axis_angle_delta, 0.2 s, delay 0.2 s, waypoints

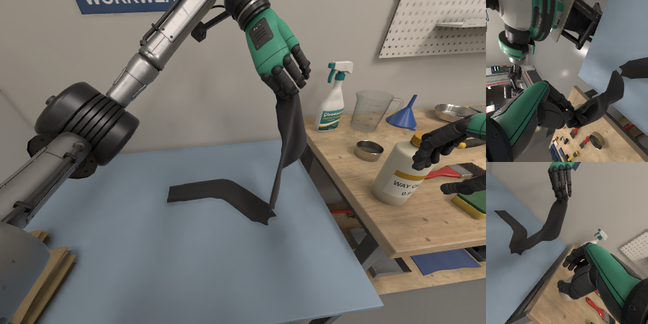R 411 -213 1112, 21 15 -97, 79 55 26, 30, tips 15 24 124, 21 69 125, 4 69 125, -13 70 122, -28 72 109. L 535 29 1184, 42 -51 -76, 91 29 30, 0, tips 16 -41 124, 21 -52 126, 3 -47 125, -13 -47 121, -28 -49 109. Base. Head 14 33. Camera 137 21 1316, 75 20 -63, 24 -97 -3

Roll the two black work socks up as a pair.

right position: 0.0 0.0 0.0; rotation: -0.80 -0.59 -0.07 0.2; gripper: 3.0; thumb: 0.0 0.0 0.0; index: 0.0 0.0 0.0; middle: 0.0 -0.1 0.0; ring: 0.0 0.0 0.0; little: 0.0 0.1 0.0
left position: -0.7 -1.2 -1.1; rotation: 0.17 -0.10 0.98 0.3; thumb: 0.6 -4.0 -2.5; index: -0.3 2.7 -1.4; middle: 0.2 1.2 -0.7; ring: 0.0 0.0 0.0; little: 0.0 0.0 0.0
base: 0.0 0.0 0.0
head: -0.4 0.1
